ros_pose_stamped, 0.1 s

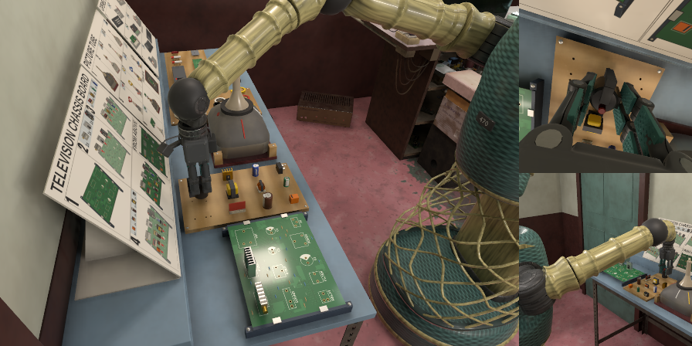R 946 0 65, 0 1 -100, 8 -100 -1, 37. Camera 913 668 658, -13 -75 -65, -99 16 2
pose: {position: {x: 0.9462, y: 0.0000, z: 0.0650}, orientation: {x: -0.999, y: -0.041, z: 0.002, w: 0.003}}
gripper: {position: 0.0374}

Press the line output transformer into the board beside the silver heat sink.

pose: {position: {x: 0.9375, y: 0.0143, z: 0.0867}, orientation: {x: -1.000, y: 0.028, z: 0.002, w: 0.003}}
gripper: {position: 0.0003}
